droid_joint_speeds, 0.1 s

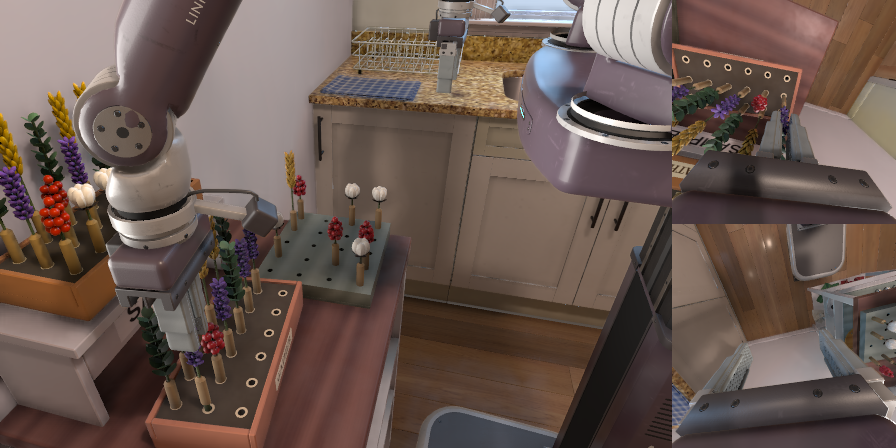R joints 26 2 37 123 0 18 -27, 285 -299 248, 0 0 -100, 0 100 0, 94. L joints 32 45 22 78 0 35 -21, 445 430 174, -1 0 -100, -19 98 0, 12. Torso joints 914. Base. Camera 196 694 511, 27 -80 -54, -95 -32 -1

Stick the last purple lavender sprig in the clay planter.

[0.00, 0.00, 0.00, 0.00, 0.00, 0.00, 0.00, 0.00, 0.00, 0.09, 0.02, -0.05, 0.00, -0.06, 0.00, 0.89, 0.000, 0.000, 0.000, 0.00]
